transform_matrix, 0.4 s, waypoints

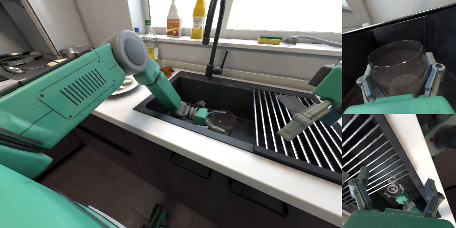R 399 -170 916, 0 0 -100, -67 74 0, 116. L 553 -36 745, 3 -100 -3, -100 -3 0, 106. Base. Head 24 40. Camera 121 34 1107, 70 31 -65, 41 -91 0
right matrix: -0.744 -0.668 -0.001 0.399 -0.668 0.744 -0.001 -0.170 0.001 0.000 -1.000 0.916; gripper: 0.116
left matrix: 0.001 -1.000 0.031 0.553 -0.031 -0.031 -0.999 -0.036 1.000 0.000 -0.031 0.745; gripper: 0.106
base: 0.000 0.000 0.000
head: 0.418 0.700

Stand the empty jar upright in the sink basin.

right matrix: -0.744 -0.668 -0.001 0.399 -0.668 0.744 -0.001 -0.170 0.001 -0.001 -1.000 0.916
left matrix: 0.002 -0.999 0.032 0.552 -0.035 -0.032 -0.999 -0.036 0.999 0.000 -0.035 0.734; gripper: 0.097
